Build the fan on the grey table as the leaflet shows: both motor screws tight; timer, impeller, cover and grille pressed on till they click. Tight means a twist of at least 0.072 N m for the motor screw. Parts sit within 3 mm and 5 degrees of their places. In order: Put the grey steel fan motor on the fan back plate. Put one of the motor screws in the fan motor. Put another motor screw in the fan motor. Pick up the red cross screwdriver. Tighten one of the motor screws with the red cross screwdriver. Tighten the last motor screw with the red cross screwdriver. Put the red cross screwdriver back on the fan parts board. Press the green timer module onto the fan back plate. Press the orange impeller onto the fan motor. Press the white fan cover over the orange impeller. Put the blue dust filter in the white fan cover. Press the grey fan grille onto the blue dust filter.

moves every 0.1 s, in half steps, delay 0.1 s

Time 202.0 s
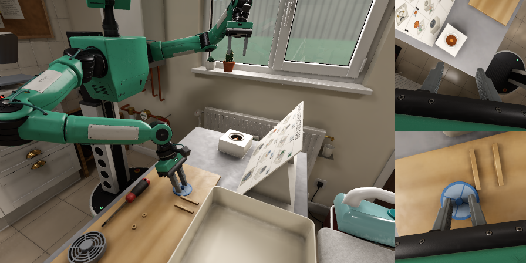C528 R490628378533593483453500412028e385556362 L545527481495593463401500515056e517519579

hold
hold
hold
hold
R500482502
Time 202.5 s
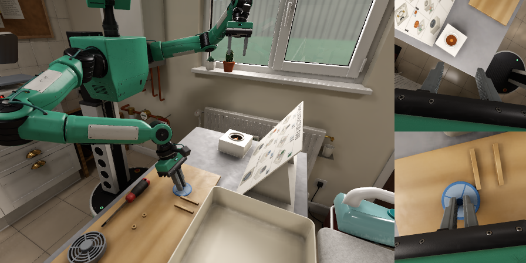C528 R490627378533593483453501412011e385556362 L545527481495593463401500514056e517519579

R500464502
R501440506498500500500
R506420513
R518414530500496500500
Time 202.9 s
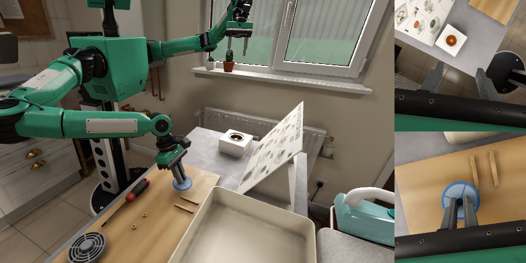C528 R490615379533593483453500412011e384553362 L545527481495593463401500515056e517519579

R535422546500492500500
R550446564500490500500e570492508
R557468577500490500500e583502514
R562484580498488500500e590514521
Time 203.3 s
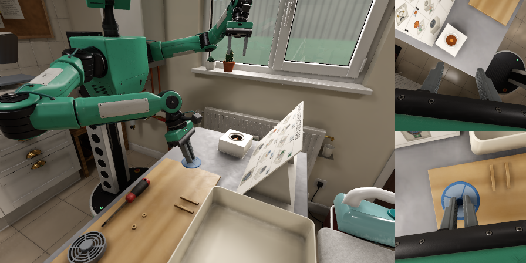C528 R499604390534593485458500409011e393551363 L545527481495593463401500514056e517519579

R562496582500488500500e589514526
R563498584500488500500
R562496582500488500500
R562498582500488498500
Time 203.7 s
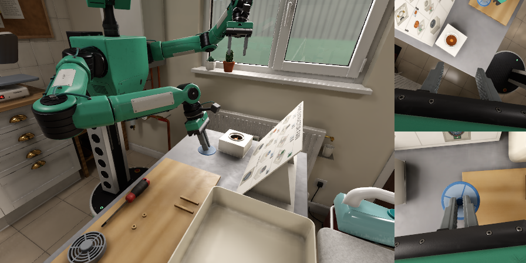C528 R516603410534593488468500405011e417555370 L545527481495593463401500515056e517519579

R562498582500488498500
R563498584500488500500
R562496582500488500500
R560498582500488498500e577502556
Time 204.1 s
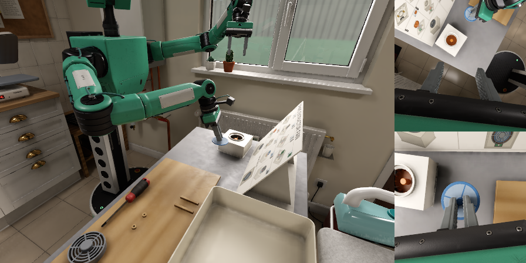C528 R530603428535593491477500403011e435557380 L545527481495593463401500514056e517519579

R560498582502488498500e573500558
R562498580502488498500e572498562
R560502578500490500500e566506567
R550510568500494498500e555510563
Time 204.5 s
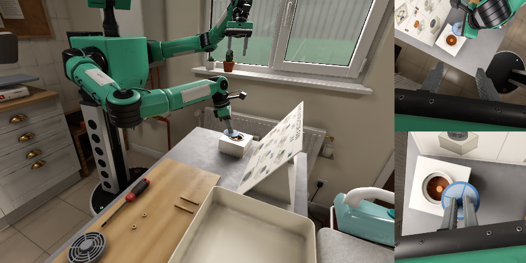C528 R543603443536593495484500401011e446556390 L545527481495593463401500514056e517519579

R538518551500496498500
R520522527
R503520508
R496512499
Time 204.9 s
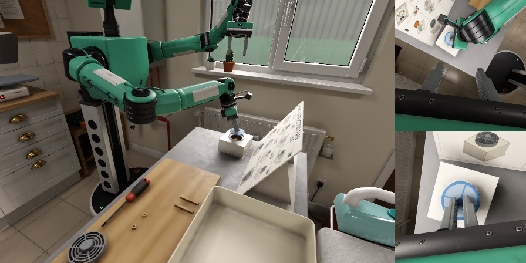C528 R550608453536593495487500401011e455558400 L545527481495593463401500515056e517519579

hold
R498498500
hold
hold
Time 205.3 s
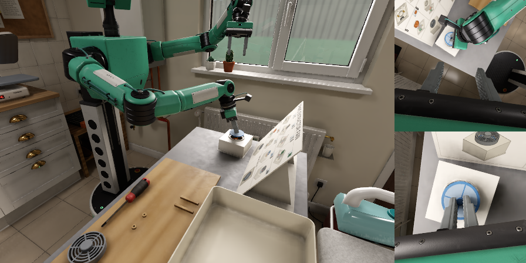C528 R550609452536593495487500401011e455559400 L545527481495593463401500514056e517519579

hold
hold
R498498498
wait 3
R498506502500496500500
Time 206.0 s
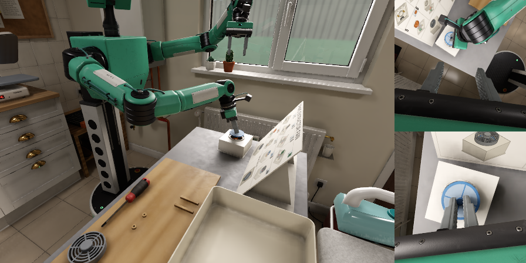C528 R550609452536593495487500401011e455559400 L545527481495593463401500515056e517519579

R499514504500494498500
R499520504
R498520500
R498516500
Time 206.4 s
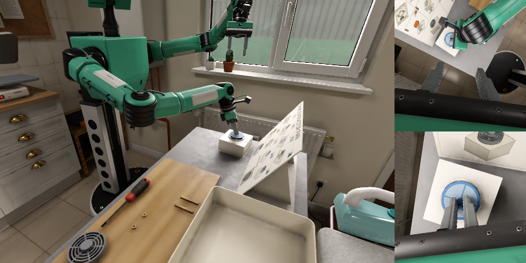C528 R550613452537593496490500401011e454561401 L545527481495593463401500515056e517519579

R498510502
R498506502
hold
hold
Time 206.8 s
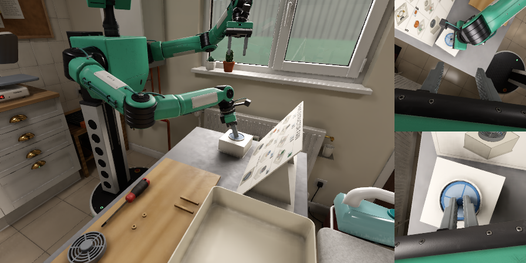C528 R550615452537593496490500401011e455562401 L545527481495593463401500515056e517519579

hold
R498500500
R498498500500500500513
hold
hold
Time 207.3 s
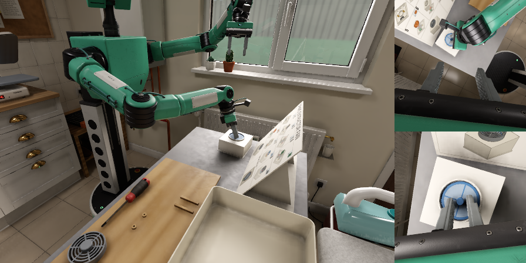C528 R550615452537593496490499401024e455562401 L545527481495593463401500515056e517519579

hold
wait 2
R498482500
R496464499
R489444492500502500500
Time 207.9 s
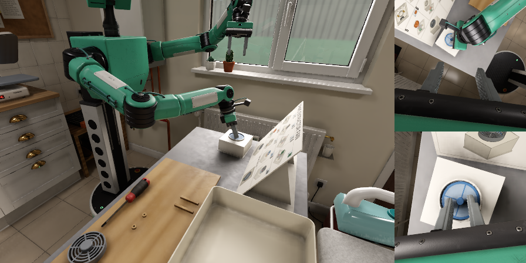C528 R550614452537593496490500401024e455561401 L545527481495593463401500515056e517519579

R477436477500504500503
R457456454500508500500
R438484432500512502500
R430496421500514502500
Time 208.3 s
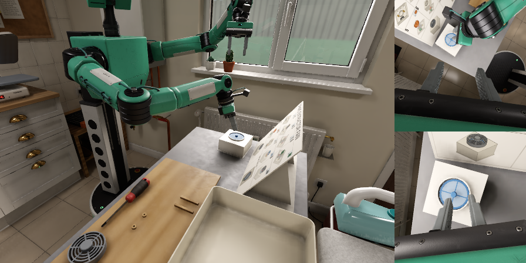C528 R543602445537593494485500401027e447556391 L545527481495593463401500515056e517519579

R428498421500516500500
R428500423500516500500
R428500423500514500504
R430500423500514500500e426492452
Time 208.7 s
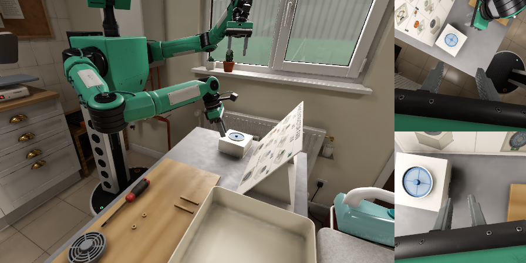C528 R528602428537593490474500404027e430556377 L545527481495593463401500515056e517519579

R430500423500514502500
R430498423500516502500
R431498425500516500503
R429498425498514500500
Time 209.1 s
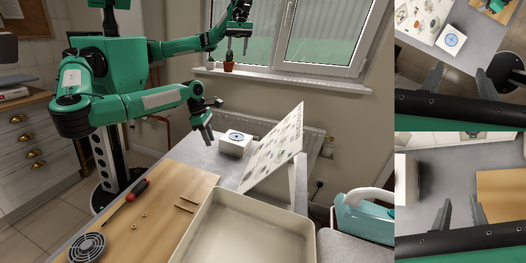C528 R512602410535593486463500407034e412554368 L545527481495593463401500515056e517519579

R429498425498514500500
R431498425500514502500
R431498425500514502503
R431498425500514500500e419476485
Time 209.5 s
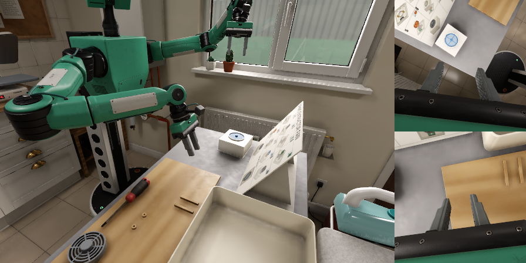C528 R498602395533593483454500411034e397553363 L545527481495593463401500515056e517519579

R431498425500516500500
R431496425500516500500
R431498425500514500503
R431498425498514500500
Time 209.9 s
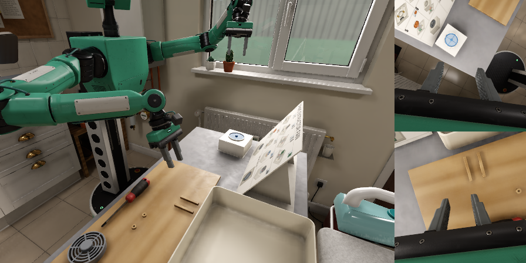C528 R483602378531593479444500417037e377548361 L545527481495593463401500515056e517519579

R431498425498514500500
R429496425500514500500
R429498425500516500504
R431498425500516500500
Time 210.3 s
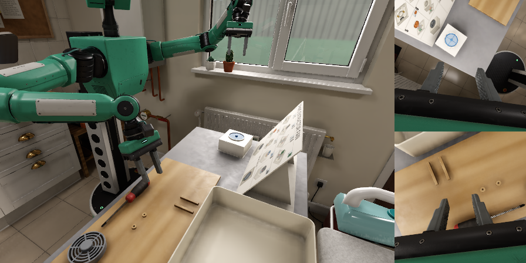C528 R467602361529593476435500424040e359543362 L545527481495593463401500515056e517519579

R431498425500514500500
R431500425498514500500
R431504427498514500500
R431512427500512500500
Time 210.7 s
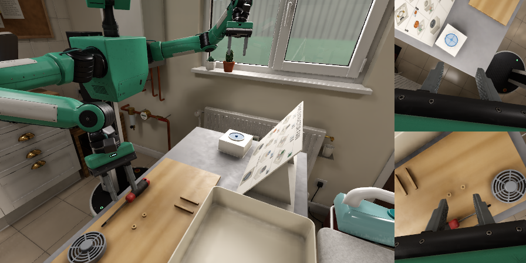C528 R449603342526592472426500433044e343536367 L545527481495593463401500515056e517519579

R433522431500510500503
R443526440498508500500
R455526452498506500500
R467520466500504500500e490502503
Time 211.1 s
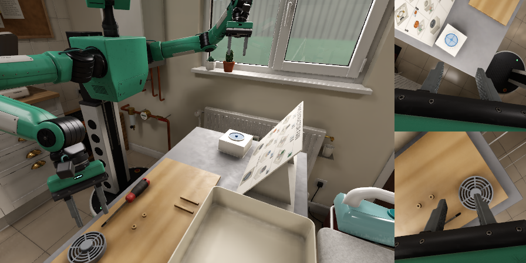C528 R437607328524593470422500438047e337533369 L545527481495593463401500515056e517520579

R479514483500504500500e496508501
R491504493
hold
hold
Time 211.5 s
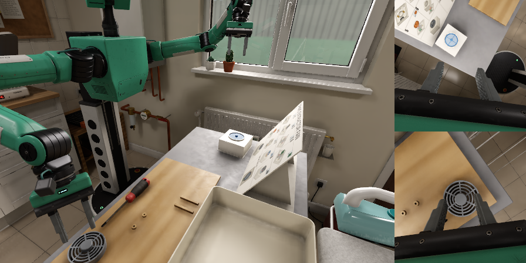C528 R432611323523593470420500440047e336534370 L545527481495593463401500515056e517519579

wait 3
R501498504
hold
R499496504
hold
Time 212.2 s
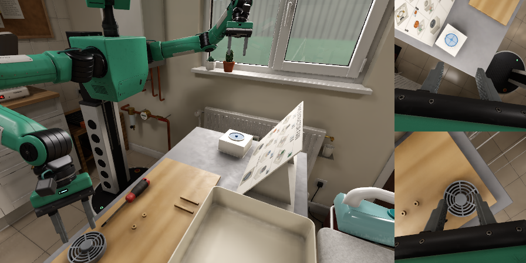C528 R432611323523593470420500440047e336534370 L545527481495593463401500515056e517519579

hold
R499512504
R499528504
R501542504
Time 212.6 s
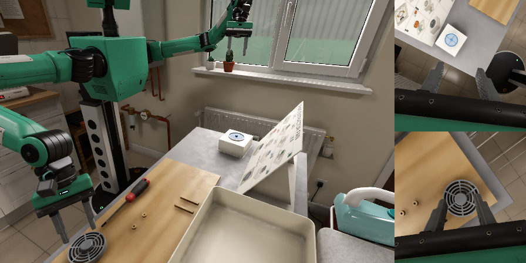C528 R432614323523593470420500440047e336534370 L545527481495593463401500515056e517519579

R501548504
R499540504
R498524502
R499510504
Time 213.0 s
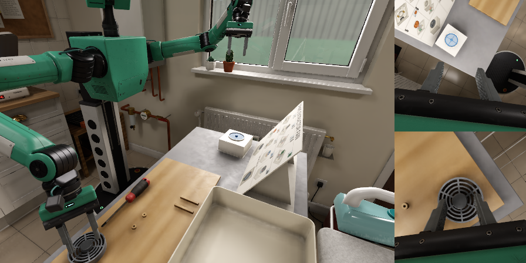C528 R432623324523593470420500440047e339535369 L545527481495593463401500515056e517519579

hold
hold
R498498502500500500460
R498498502500500500460
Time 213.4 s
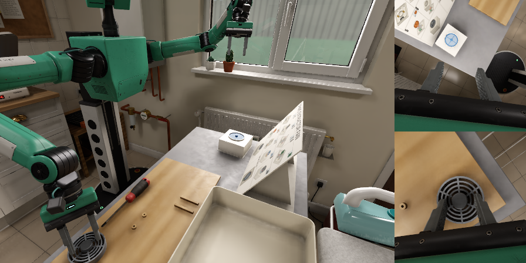C528 R432624324523592470420500440047e339535368 L545527481495593463401500515056e517519579

R500496502500500500460
R498496502500500500473
hold
R498498502
hold
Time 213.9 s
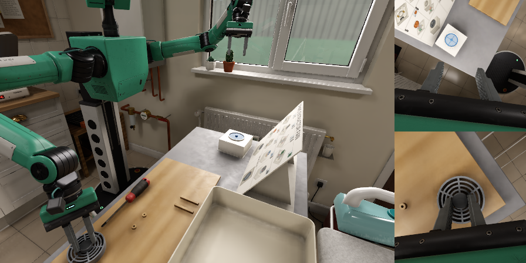C528 R432624324523593470420500440026e339535368 L545527481495593463401500515056e517519579

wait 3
R500480502
R500460502
R501434508500498500500
R508412515500496500500
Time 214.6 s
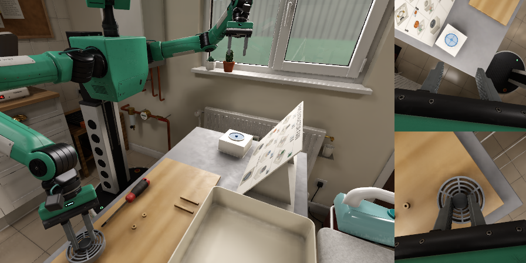C528 R432618324523593470420500440026e337534369 L545527481495593463401500515056e517519579

R525410531500494500500
R541422549500490500500
R558448564500486500500
R568472577500484500500
